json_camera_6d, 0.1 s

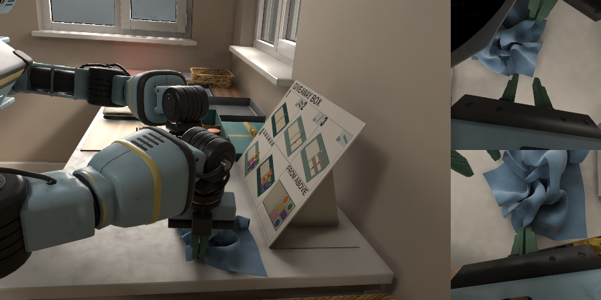R -49 185 700, -9 86 51, 99 4 10, 2. L -87 111 793, -5 96 27, -96 4 -29, 30. Base. Camera 444, 7 -93 -35
{"right": {"position": [-0.049, 0.185, 0.700], "rotation": [-0.066, -0.512, 0.857, 0.994, 0.045, 0.103], "gripper": 0.002}, "left": {"position": [-0.087, 0.111, 0.793], "rotation": [0.286, 0.276, -0.918, -0.957, 0.036, -0.288], "gripper": 0.030}, "base": [0.000, 0.000, 0.000]}

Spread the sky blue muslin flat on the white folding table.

{"right": {"position": [-0.049, 0.184, 0.697], "rotation": [-0.095, -0.554, 0.827, 0.991, 0.028, 0.133], "gripper": 0.003}, "left": {"position": [-0.085, 0.126, 0.791], "rotation": [0.333, 0.273, -0.902, -0.942, 0.052, -0.332], "gripper": 0.030}, "base": [0.000, 0.000, 0.000]}
